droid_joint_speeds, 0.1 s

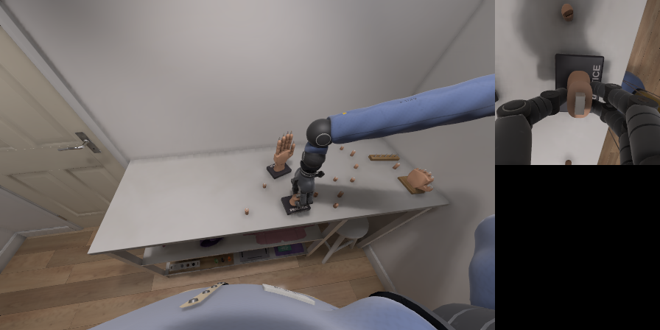R joints 102 43 -123 129 -66 -8 -23, 550 -223 926, -2 -1 -100, -97 -26 2, 28, tips 0 -24 176, 15 26 178, -15 26 178. Torso joints 794. Base. Camera 135 -4 1608, 67 3 -75, 4 -100 0

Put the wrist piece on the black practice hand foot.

[-0.03, -0.02, 0.00, -0.01, 0.01, -0.03, 0.01, 0.91, 0.000, 0.000, 0.000, 0.000, 0.000, 0.000, 0.000, 0.000, 0.000, 0.000, 0.000, 0.000, 0.00]
